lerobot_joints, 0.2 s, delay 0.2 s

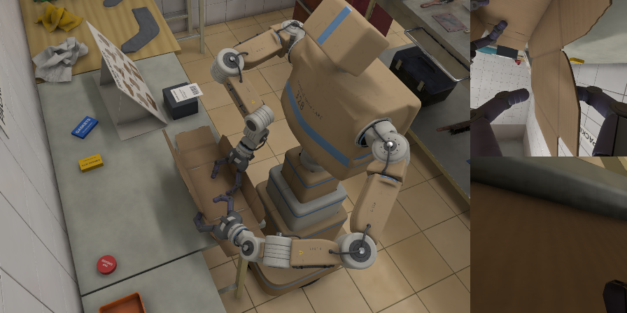R joints 96 -9 -116 103 -69 -38 100, 410 -6 17, 59 14 -80, -23 97 0, 70, tips 0 -44 145, 0 43 145. L joints 63 42 -62 78 -42 29 -26, 518 121 135, 24 -91 -33, 92 32 -24, 48, tips 0 32 133, 0 -32 131. Torso joints 481. Base. Camera 728 680 1189, -28 -53 -80, -91 42 5
{"right_j1.pos": 96.0, "right_j2.pos": -9.3, "right_j3.pos": -115.7, "right_j4.pos": 103.2, "right_j5.pos": -69.0, "right_j6.pos": -38.4, "right_j7.pos": 99.7, "right_grip.pos": 56, "right_thumb_x.pos": 0.0, "right_thumb_y.pos": -43.8, "right_thumb_z.pos": 145.1, "right_index_x.pos": 0.0, "right_index_y.pos": 42.9, "right_index_z.pos": 145.2, "left_j1.pos": 63.0, "left_j2.pos": 41.6, "left_j3.pos": -62.0, "left_j4.pos": 77.7, "left_j5.pos": -42.2, "left_j6.pos": 28.8, "left_j7.pos": -25.9, "left_grip.pos": 38, "left_thumb_x.pos": 0.0, "left_thumb_y.pos": 32.4, "left_thumb_z.pos": 132.6, "left_index_x.pos": 0.0, "left_index_y.pos": -32.1, "left_index_z.pos": 130.8, "t1.pos": 481.4, "forward.pos": 0.0, "left.pos": 0.0, "turn_left.pos": 0.0}

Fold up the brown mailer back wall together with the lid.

{"right_j1.pos": 94.9, "right_j2.pos": -9.2, "right_j3.pos": -116.6, "right_j4.pos": 102.0, "right_j5.pos": -67.2, "right_j6.pos": -38.8, "right_j7.pos": 98.1, "right_grip.pos": 55, "right_thumb_x.pos": 0.0, "right_thumb_y.pos": -41.0, "right_thumb_z.pos": 145.8, "right_index_x.pos": 0.0, "right_index_y.pos": 44.9, "right_index_z.pos": 147.2, "left_j1.pos": 63.8, "left_j2.pos": 45.7, "left_j3.pos": -65.8, "left_j4.pos": 82.7, "left_j5.pos": -41.6, "left_j6.pos": 33.6, "left_j7.pos": -40.5, "left_grip.pos": 34, "left_thumb_x.pos": 0.0, "left_thumb_y.pos": 30.3, "left_thumb_z.pos": 131.5, "left_index_x.pos": 0.0, "left_index_y.pos": -27.1, "left_index_z.pos": 129.8, "t1.pos": 480.7, "forward.pos": 0.1, "left.pos": 0.1, "turn_left.pos": 0.0}
